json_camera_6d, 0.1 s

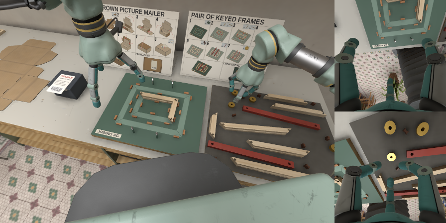R 296 -73 659, -5 55 83, 54 72 -45, 46, tips 0 -31 147, 26 15 146, -27 16 147. L -156 -86 452, 0 57 82, 99 -14 10, 142, tips 0 82 147, 71 -41 147, -71 -41 147. Base. Head -10 55. Camera 604, 0 -56 -83
{"right": {"position": [0.296, -0.073, 0.659], "rotation": [0.842, -0.426, 0.330, 0.537, 0.715, -0.448], "gripper": 0.046, "thumb": [0.000, -0.031, 0.147], "index": [0.026, 0.015, 0.146], "middle": [-0.027, 0.016, 0.147]}, "left": {"position": [-0.156, -0.086, 0.452], "rotation": [-0.168, -0.813, 0.557, 0.986, -0.138, 0.095], "gripper": 0.142, "thumb": [0.000, 0.082, 0.147], "index": [0.071, -0.041, 0.147], "middle": [-0.071, -0.041, 0.147]}, "base": [0.000, 0.000, 0.000], "head": [-0.168, 0.967]}

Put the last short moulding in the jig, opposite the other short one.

{"right": {"position": [0.365, -0.081, 0.665], "rotation": [0.935, -0.278, 0.222, 0.354, 0.783, -0.511], "gripper": 0.046, "thumb": [0.000, -0.032, 0.147], "index": [0.026, 0.016, 0.146], "middle": [-0.026, 0.015, 0.146]}, "left": {"position": [-0.156, -0.086, 0.452], "rotation": [-0.168, -0.814, 0.557, 0.986, -0.138, 0.095], "gripper": 0.142, "thumb": [0.000, 0.082, 0.147], "index": [0.071, -0.041, 0.147], "middle": [-0.071, -0.041, 0.147]}, "base": [0.000, 0.000, 0.000], "head": [-0.168, 0.967]}
